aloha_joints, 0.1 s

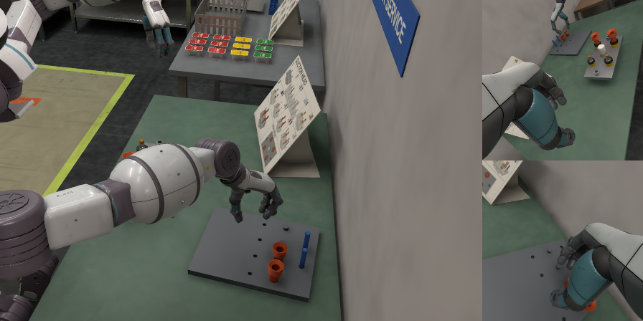R joints 135 34 -105 91 82 -51 33, 862 -40 146, 0 -1 -100, 87 49 0, 52, tips 21 22 153, 34 94 155, 9 94 154. L joints 104 109 -53 110 126 -78 -39, 452 579 304, 0 0 -100, -71 71 0, 50, tips 21 -23 153, 30 -93 155, 6 -94 154. Torso joints 376. Base. Camera 888 -952 981, -6 81 -59, 99 12 6
[1.822, 1.907, -0.927, 1.920, 2.203, -1.369, -0.688, 0.42, 0.021, -0.023, 0.153, 0.030, -0.093, 0.155, 0.006, -0.094, 0.154, 2.355, 0.597, -1.827, 1.587, 1.423, -0.882, 0.575, 0.43, 0.021, 0.022, 0.153, 0.034, 0.094, 0.155, 0.009, 0.094, 0.154, 0.376, 0.000, 0.000, 0.000]

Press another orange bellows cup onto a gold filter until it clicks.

[1.822, 1.908, -0.929, 1.920, 2.204, -1.368, -0.689, 0.41, 0.021, -0.023, 0.153, 0.030, -0.093, 0.155, 0.006, -0.094, 0.154, 2.296, 0.570, -1.792, 1.418, 1.523, -0.848, 0.341, 0.43, 0.021, 0.022, 0.153, 0.034, 0.093, 0.155, 0.009, 0.094, 0.154, 0.376, 0.000, 0.000, 0.000]
